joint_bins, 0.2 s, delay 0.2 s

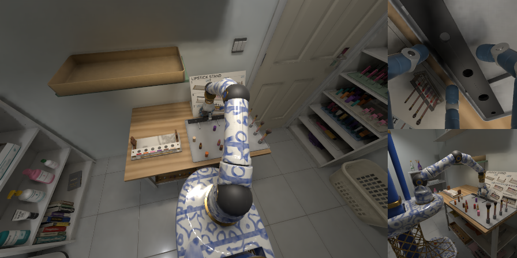R joints 19 60 18 69 -20 53 -118, 639 -94 40, 1 0 -100, -50 87 -1, 61, tips 0 -39 146, 34 19 146, -34 19 146. Torso joints 505. Base. Head -11 54. Camera 12 137 771, 58 -12 -80, -20 -98 0

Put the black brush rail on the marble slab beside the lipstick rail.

128 129 128 129 128 126 128 111 128 128 128 128 128 128 128 128 128 128 128 128 128 128 128
